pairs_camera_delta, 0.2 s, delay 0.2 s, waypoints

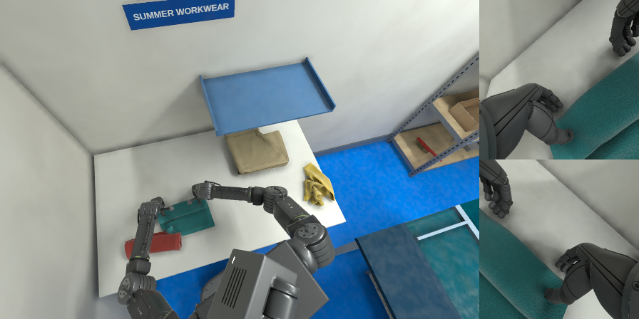R -211 191 1240, -9 67 74, -45 -68 57, 40, tips 13 13 104, 17 66 105, 3 65 105, -11 66 102, -23 67 91. L -369 242 1202, 8 61 79, 34 72 -60, 41, tips 12 -12 104, 17 -66 105, 3 -66 105, -10 -66 102, -23 -67 92. Base. Camera 1214, 6 -47 -88

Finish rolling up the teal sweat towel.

R: position x=+4 y=+4 z=-4 grip=-15 thumb thumb_x=+0 thumb_y=+7 thumb_z=+0 index index_x=+0 index_y=-9 index_z=+0 middle middle_x=+0 middle_y=-8 middle_z=+0 ring ring_x=+0 ring_y=-9 ring_z=+0 little little_x=+0 little_y=-11 little_z=+0 | L: position x=+4 y=+7 z=-4 rotation rx=+0.3 ry=-0.1 rz=+0.0 grip=-15 thumb thumb_x=+0 thumb_y=-7 thumb_z=+0 index index_x=+0 index_y=+8 index_z=+0 middle middle_x=+0 middle_y=+9 middle_z=+0 ring ring_x=+0 ring_y=+9 ring_z=+0 little little_x=+0 little_y=+9 little_z=+0 | base forward=+0 left=+0 turn_left=+0.0
